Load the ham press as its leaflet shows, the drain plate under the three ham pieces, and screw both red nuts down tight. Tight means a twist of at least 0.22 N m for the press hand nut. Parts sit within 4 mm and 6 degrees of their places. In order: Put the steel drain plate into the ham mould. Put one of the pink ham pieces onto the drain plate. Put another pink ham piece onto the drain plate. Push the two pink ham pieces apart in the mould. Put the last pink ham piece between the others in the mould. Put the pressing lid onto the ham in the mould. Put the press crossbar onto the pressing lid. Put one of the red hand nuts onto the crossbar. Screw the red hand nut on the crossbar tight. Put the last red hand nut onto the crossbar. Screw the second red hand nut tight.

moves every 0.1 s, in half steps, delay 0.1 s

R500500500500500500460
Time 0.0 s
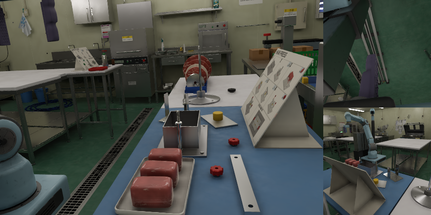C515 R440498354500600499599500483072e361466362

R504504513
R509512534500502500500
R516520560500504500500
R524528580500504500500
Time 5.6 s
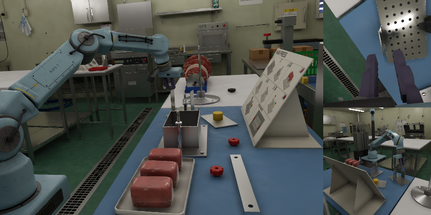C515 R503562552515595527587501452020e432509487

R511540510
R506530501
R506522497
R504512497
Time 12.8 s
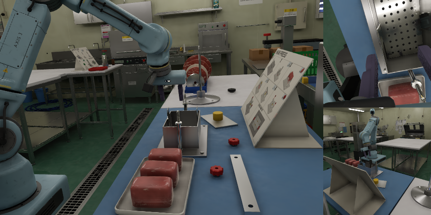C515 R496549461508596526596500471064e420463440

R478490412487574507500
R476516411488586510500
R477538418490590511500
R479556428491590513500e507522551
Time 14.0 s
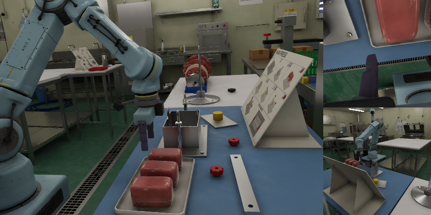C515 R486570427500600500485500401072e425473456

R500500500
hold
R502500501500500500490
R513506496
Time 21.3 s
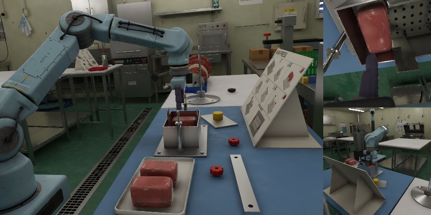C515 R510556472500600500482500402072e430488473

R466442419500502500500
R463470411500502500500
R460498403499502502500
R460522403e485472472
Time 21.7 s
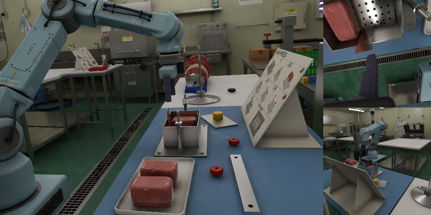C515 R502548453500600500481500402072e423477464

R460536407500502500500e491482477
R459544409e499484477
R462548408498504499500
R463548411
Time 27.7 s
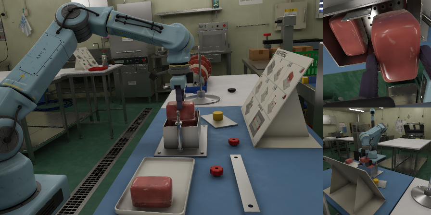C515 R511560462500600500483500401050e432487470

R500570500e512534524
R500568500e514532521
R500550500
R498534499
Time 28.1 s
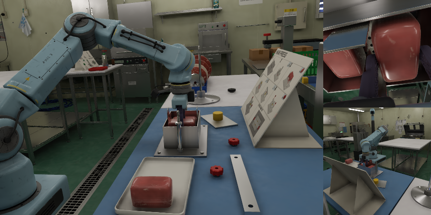C515 R511574463499600500483500401050e436494475

R498516499
R500504500
R500498500
hold
R500500500500500500510
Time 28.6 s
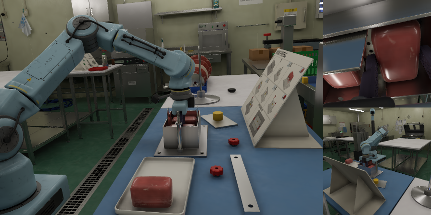C515 R510577463500600500483500401050e436495475

R500500500500500500506
hold
hold
hold
hold
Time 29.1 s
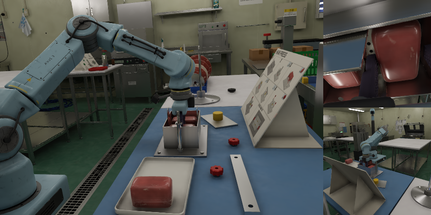C515 R510577463500600500483500401056e436495475

R500488500
R499478502
R499474502
R502480505
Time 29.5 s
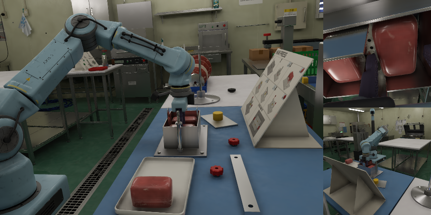C515 R510573463500600500483500401057e435493474

R503488515
R504496522
R502500517
hold
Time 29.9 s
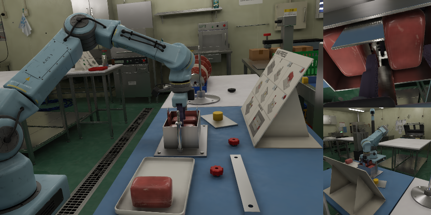C515 R511571466500600500483500401057e435494475

R500502500
R500502500500500500460
R500500500500500500460
R500500500500500500460
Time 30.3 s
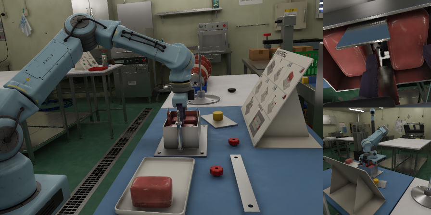C515 R511572466500600500483500401047e435494475

R500500500500500500460
R500500500500500500466
hold
hold
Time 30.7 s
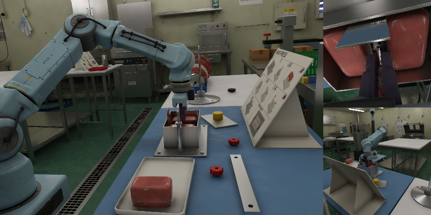C515 R511572466500600500483500401000e435494475

hold
R500502500
R500512500
R500524500
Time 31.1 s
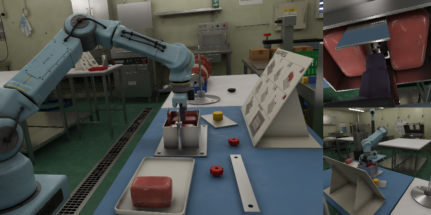C515 R511573466500600500483500401000e435494475

R500528500
R501526503
R503514508
R503506515500500500513
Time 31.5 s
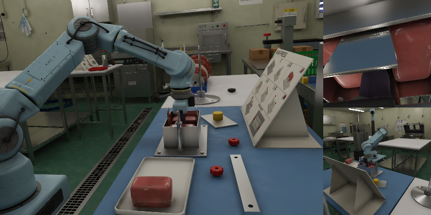C515 R511578467499600500483500401000e436497476

R503500520
R502500517500500500523e496512512
R502500510e497510510
Re499502502
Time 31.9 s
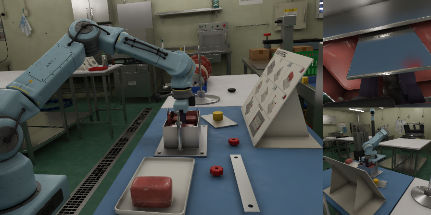C515 R512578470499600500483500401023e436499478

hold
R500500500500500500509
hold
hold
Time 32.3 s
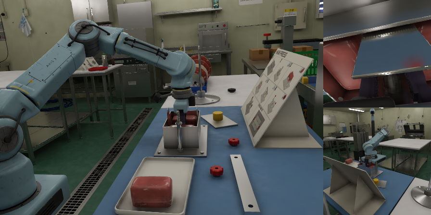C515 R512578470499600500483500401032e436499478

hold
R500500500500500500505
hold
hold
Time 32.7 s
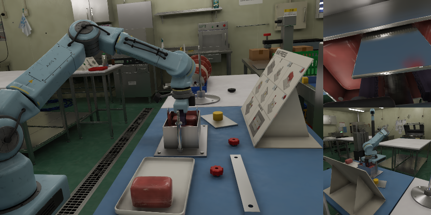C515 R512578470499600500483500401037e436499478

hold
R499482497500500500493
R500462496
R500440496
R499426497500500500540
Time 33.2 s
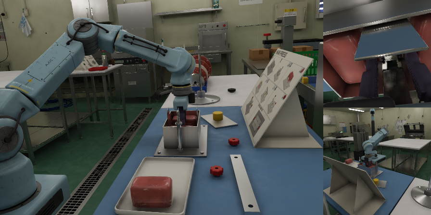C515 R512572470500600500483500401030e434494476

R499416497500500500540
R497416492500500500539
R487426468500498500500e480460474
R474444441
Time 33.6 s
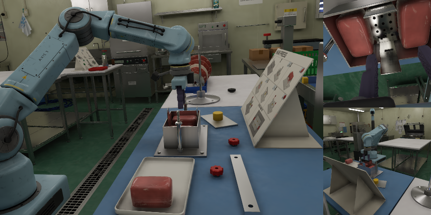C515 R511554468500600500484500401064e430486470

R466474419
R461502410
R461518410499498502500
R461524410e490476472
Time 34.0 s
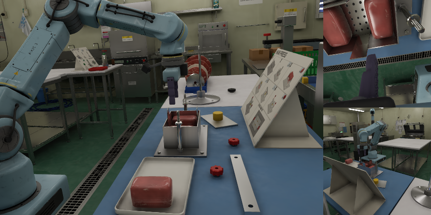C515 R504550450500600500485500401072e426476462

R462526408e494480472
R461528410500498500500e497480467
R462528408e502480465
R462528408
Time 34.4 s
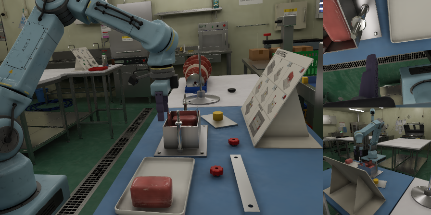C515 R495556430500600501486501401072e425472455

R462530408
R461530410498498499500
R461528410
R461528410e523494460
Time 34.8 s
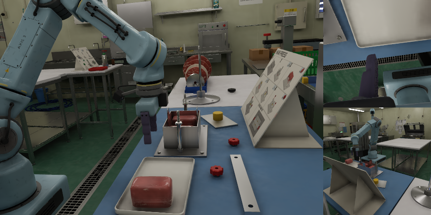C515 R487563410500600500487500401072e428468445

R466526414
R469524425
R476518442
R484512462499498502500
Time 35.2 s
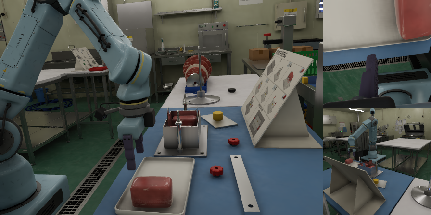C515 R479568392500600500487501401072e433467436

R491506482
hold
R500500500
hold
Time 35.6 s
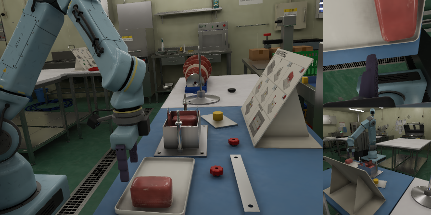C515 R478569389499600500488500401072e434467435

R503500499500500500490
R515504497
R528510494
R540518492
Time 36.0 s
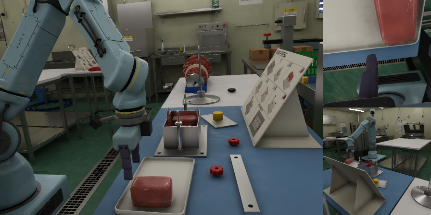C515 R481570388499600500488500401062e437469435

R546522490
R536528492
R522530493
R510524494499502497500
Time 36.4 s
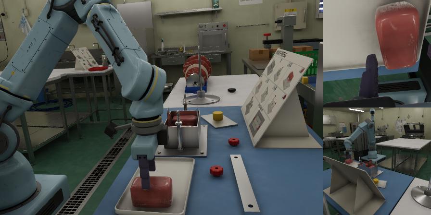C515 R489576386499600500488500401062e446475434

R502516492e512512502
Re508506502
hold
R500500500
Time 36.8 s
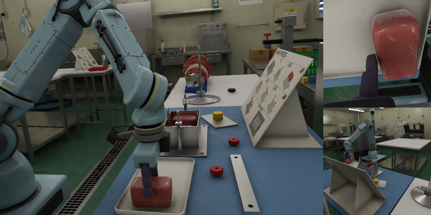C515 R489578385500600500487500401062e448476434

R500502500500500500480
hold
hold
hold
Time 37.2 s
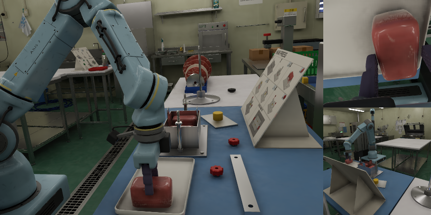C515 R489579385500600500487500401051e448476434

hold
hold
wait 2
R501480503
R503460508
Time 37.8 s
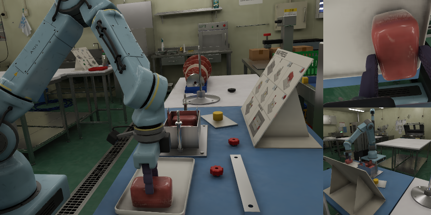C515 R489578385500600500487500401050e447475434

R508448531
R517444558
R519440575
R521440581
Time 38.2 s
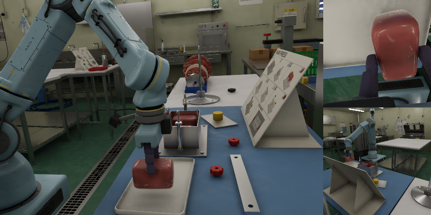C515 R491566394500600500487500401050e437471440

R522442579500502500500e460496538
R524440580e464498535
R523440582e467496528
R522440579502500501500e472496524
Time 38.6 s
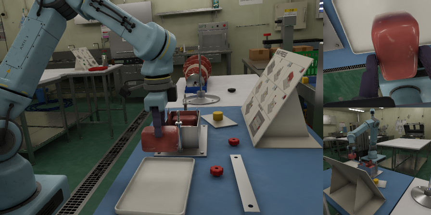C515 R496553412500600499486500401050e429470448

R523440582
R524444584500502500500
R525454587
R525468590
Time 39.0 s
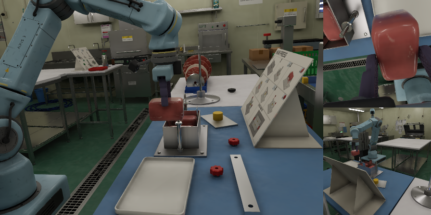C515 R501541430500600499485499401050e425470453

R527488595
R528506598e514536546
R527518600502502501500e516542551
R526526597
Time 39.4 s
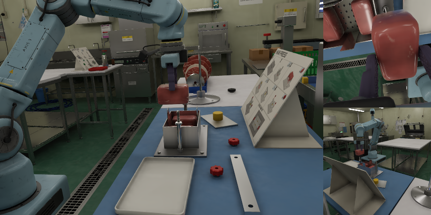C515 R507539451500600500485500401050e427478462

R525528587
R523528577
R515528553501502498500
R509526527
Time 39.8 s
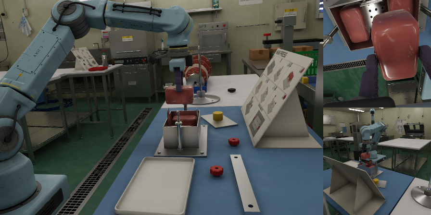C515 R512546470499600500484500401050e431486469

R502514510
hold
hold
hold
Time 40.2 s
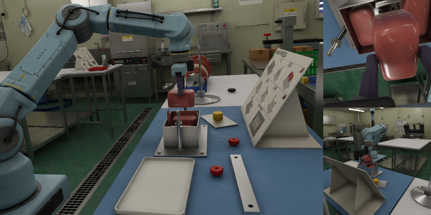C515 R512548472500600501483501401050e431487470

R501498498
hold
R501498498
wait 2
R500508500497500501500
R500520500
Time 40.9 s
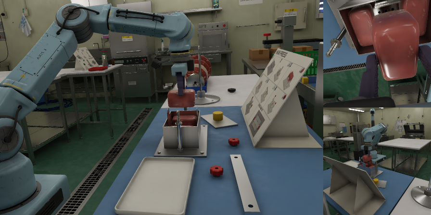C515 R513549472500600500483500401050e432487471

R500530500
R500538500e503518515
R500550500e506524519
R500562500e506526519
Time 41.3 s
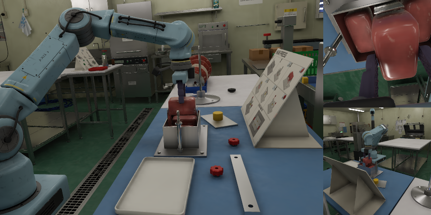C515 R513558472499600500483500401050e433491474

R499564497e509526518
R498562499e509526518
R500548500e507522513
R500532500e505516507
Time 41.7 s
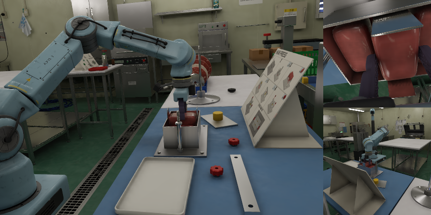C515 R513571472500600500483500401050e435497477

R500516500e503508504
Re501502503
hold
hold
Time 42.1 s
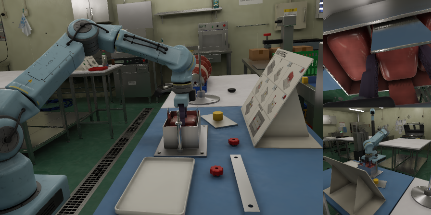C515 R513574472500600500483500401050e435498478

hold
hold
R500498500500500500510
R500498500500500500506
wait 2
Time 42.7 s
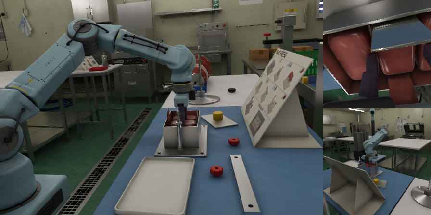C515 R513573472500600500483500401057e435498478

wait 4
R498502499
hold
hold
hold
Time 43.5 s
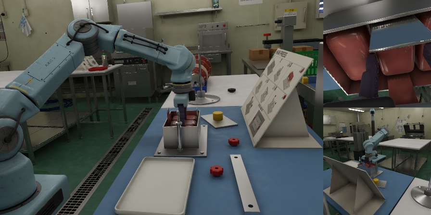C515 R512574472500600500483499401057e435498478

R501480503
R505458507500506500509
R526444520500534500500
R547442536502564501500
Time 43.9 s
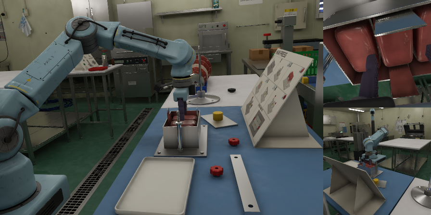C515 R515566474500600500473500404066e435497477

R558444544504580505500
R560446545507584508500
R558454544511580510500e571552476
R553462541511574508500
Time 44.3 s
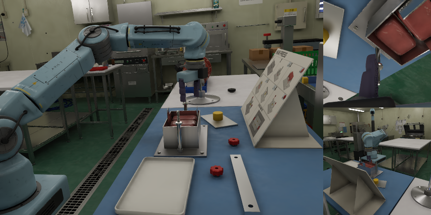C515 R527554484496600505422500437066e448506474

R551464540511570506500
R549476537512566504500
R546496533512564502500
R544508532512560502500
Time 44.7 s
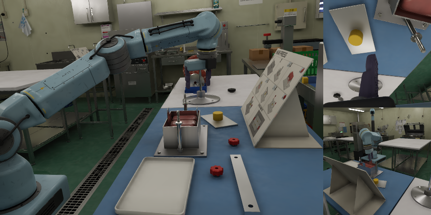C515 R538549491497599514401500484066e462515465

R543520534513564500500
R543550529514576498500e510544512
R541572530516584495500
R540582527515586492500
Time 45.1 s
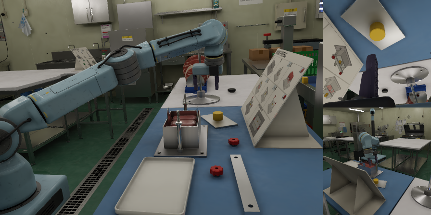C515 R547559498508597522408499539066e465525466

R538580522514584490500
R531566518514570487500
R522544514512548486500
R511522506507524490500
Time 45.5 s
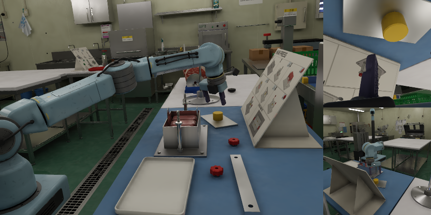C515 R553572502527594522439499579066e460533476

R504510500505508496500
hold
hold
R497518505498500499488
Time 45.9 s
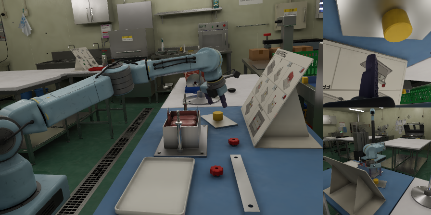C515 R554574502530593523442499581066e458534478

R494534511e495526513
R494542511
R497542505
R497534505
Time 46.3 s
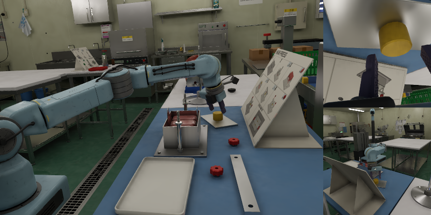C515 R553582504530593522442500582054e457539480

R496524507
R495512504
hold
hold
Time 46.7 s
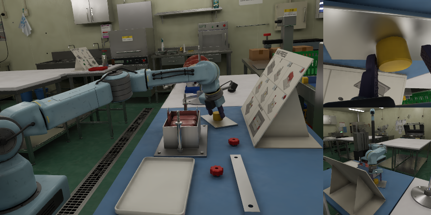C515 R552585505530593522442500581054e456541481

R500500500500500500477
hold
hold
hold
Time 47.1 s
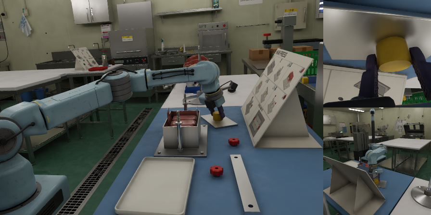C515 R552585505530593522442500581040e456541481

hold
hold
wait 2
R501478498
R497456494
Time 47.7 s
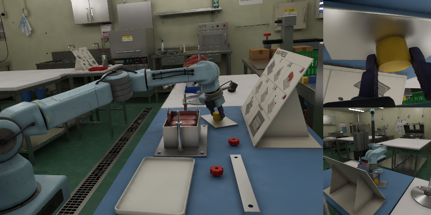C515 R552584505530593522442500581039e456540481

R484434483500506500500
R470422471502512501500e467454519
R464412461502514501500
R462408456500514500500
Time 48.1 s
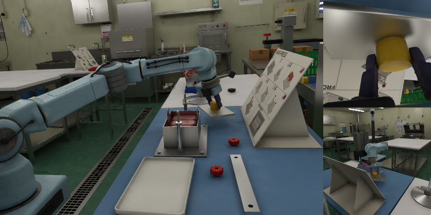C515 R547568499531593520448499585039e450530484

R459408454500514500500
R456414455499514502500
R450424445499516502500e454448510
R443438436500516500500
